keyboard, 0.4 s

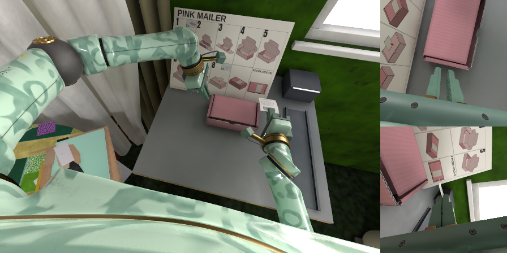R 268 457 315, 24 24 94, 4 -97 24, 0. L 58 470 402, 37 93 -5, -23 4 -97, 12. Base. Camera 1376, 0 87 50, 100 0 0

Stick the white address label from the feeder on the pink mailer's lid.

R> a74 f12 w8 x1
